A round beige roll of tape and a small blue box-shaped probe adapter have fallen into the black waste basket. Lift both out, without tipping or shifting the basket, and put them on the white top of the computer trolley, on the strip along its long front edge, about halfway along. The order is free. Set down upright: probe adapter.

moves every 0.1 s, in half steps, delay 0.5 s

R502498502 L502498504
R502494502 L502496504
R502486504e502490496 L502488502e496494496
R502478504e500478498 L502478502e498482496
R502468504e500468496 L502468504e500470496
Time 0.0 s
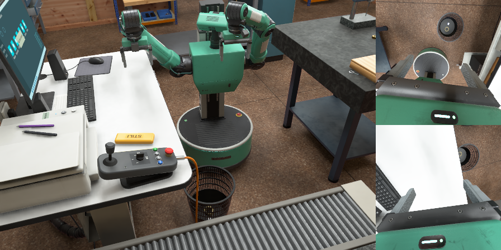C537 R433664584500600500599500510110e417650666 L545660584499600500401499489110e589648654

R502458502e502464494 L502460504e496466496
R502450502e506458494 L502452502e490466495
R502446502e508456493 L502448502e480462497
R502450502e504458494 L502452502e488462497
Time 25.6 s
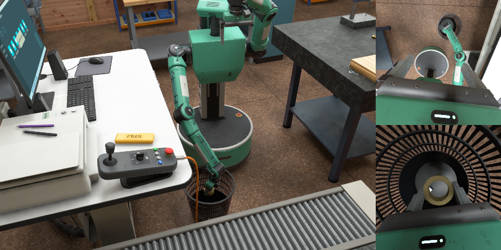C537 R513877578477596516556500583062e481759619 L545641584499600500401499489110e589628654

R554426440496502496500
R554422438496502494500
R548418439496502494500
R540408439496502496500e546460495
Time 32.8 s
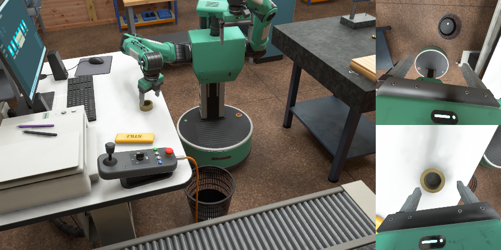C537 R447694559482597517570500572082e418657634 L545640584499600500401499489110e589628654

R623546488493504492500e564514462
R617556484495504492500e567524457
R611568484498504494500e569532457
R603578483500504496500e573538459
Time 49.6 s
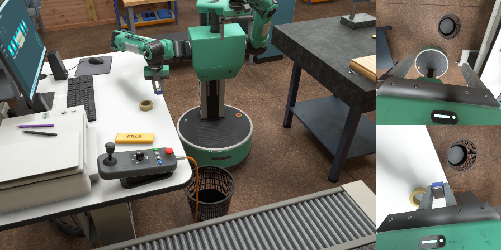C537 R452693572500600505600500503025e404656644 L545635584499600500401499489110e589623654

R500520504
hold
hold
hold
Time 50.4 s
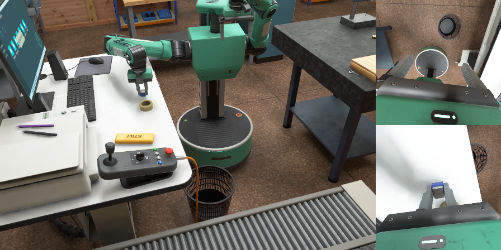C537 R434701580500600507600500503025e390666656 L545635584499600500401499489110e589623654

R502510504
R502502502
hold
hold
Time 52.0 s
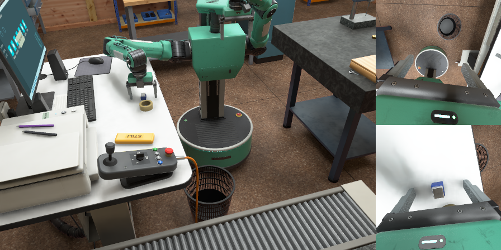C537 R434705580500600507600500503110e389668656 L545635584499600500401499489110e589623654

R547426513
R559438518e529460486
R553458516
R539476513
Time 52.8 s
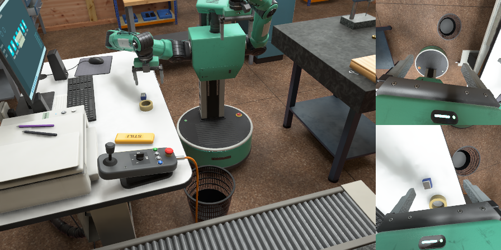C537 R446685583500600507600500503110e396657653 L545635584499600500401499489110e589623654

hold
hold
hold
hold
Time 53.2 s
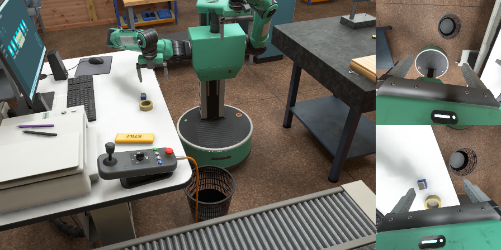C537 R449684584500600507600500503110e397656653 L545635584499600500401500489110e589623654

hold
hold
hold
hold
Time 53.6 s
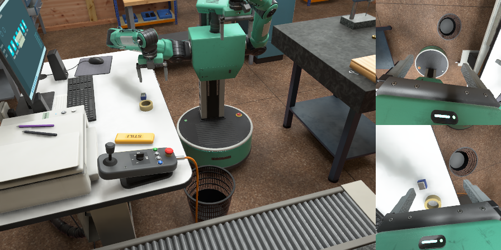C537 R449684584500600507600500503110e397656653 L545635584499600500401499489110e589623654

hold
hold
hold
hold
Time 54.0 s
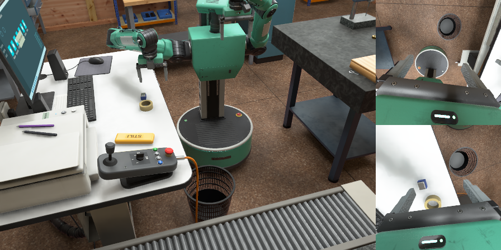C537 R449684584500600507600500503110e397656653 L545635584499600500401499489110e589623654

hold
hold
hold
hold
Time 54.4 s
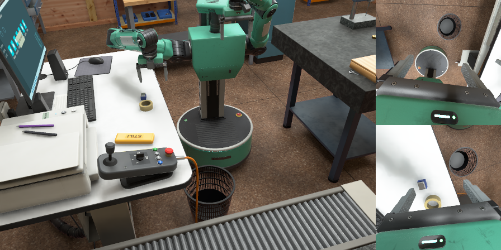C537 R449684584500600507600500503110e397656653 L545635584499600500401499489110e589623654

done
